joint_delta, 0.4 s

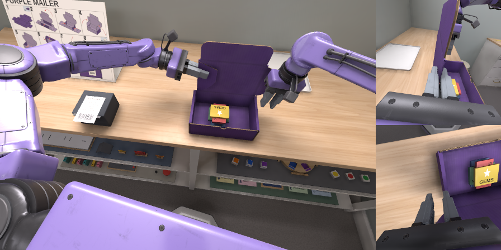R joints 106 34 69 86 -45 -90 65, 556 -136 978, -1 10 -99, -15 98 10, 22. L joints 100 48 59 85 25 -57 85, 579 94 1032, 10 -97 -24, -99 -9 -5, 8. Torso joints 765. Base. Head 16 59. Camera 114 20 1465, 49 14 -86, 28 -96 0

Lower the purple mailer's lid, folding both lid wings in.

R439497578235677415288500 L500500499499499502499492 B500500500
